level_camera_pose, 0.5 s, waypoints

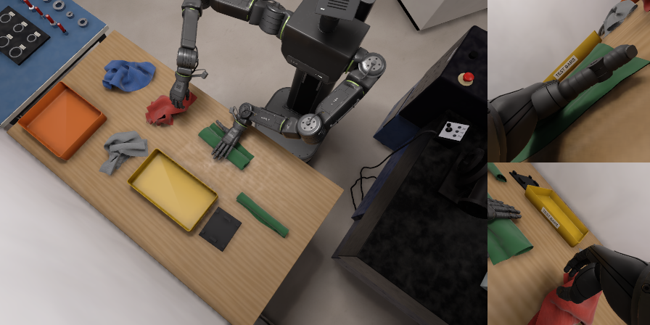R -253 1163 611, 0 100 0, -47 0 -88, 27, tips 12 20 104, 18 59 105, 3 59 105, -11 59 102, -23 61 92. L -89 1301 456, -25 91 -32, 57 41 71, 81, tips 103 -4 28, 22 -121 81, 4 -129 85, -15 -122 82, -34 -104 71. Base. Camera 2095, 0 96 28, 100 0 0
R437791403500600500453500412027t500500500i500500500m500500500r500500500l500500500 L478825364475591468557541571081t500500500i500500500m500500500r500500500l500500500 B500500500

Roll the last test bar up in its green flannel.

Rm500501500 L472826357475591468557541571081m500500501
